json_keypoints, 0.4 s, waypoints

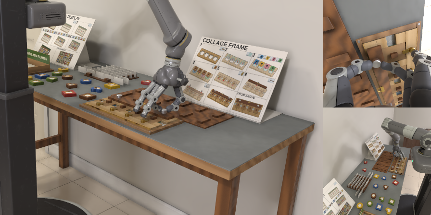R 266 -463 37, -13 6 -99, -87 47 14, 19, tips 0 -24 158, 30 100 174, 0 18 159, -30 100 173. Base. Camera -1017 -1186 539, 82 47 -32, 51 -86 6
{"arm": {"points": [281.2, -470.8, 155.7, 282.9, -472.5, 34.1, 249.0, -454.0, 39.7], "thumb": [0.0, -23.8, 157.9], "index": [30.3, 100.1, 174.0], "middle": [0.0, 18.5, 158.8], "ring": [-30.3, 99.8, 173.5]}, "base": [0.0, 0.0, 0.000]}

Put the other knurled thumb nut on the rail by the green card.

{"arm": {"points": [271.8, -478.7, 154.2, 270.3, -473.7, 33.7, 263.5, -450.8, 37.2], "thumb": [0.0, -20.9, 156.6], "index": [30.3, 100.0, 174.1], "middle": [0.0, 13.2, 156.6], "ring": [-30.3, 99.8, 173.4]}}
